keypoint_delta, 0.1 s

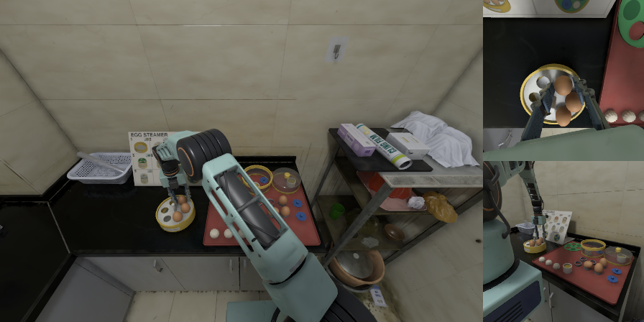R -284 683 515, 1 100 0, 96 -1 27, 47. Base. Camera 763, 0 66 75, 100 0 0

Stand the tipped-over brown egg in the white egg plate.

R500488500 B500500500
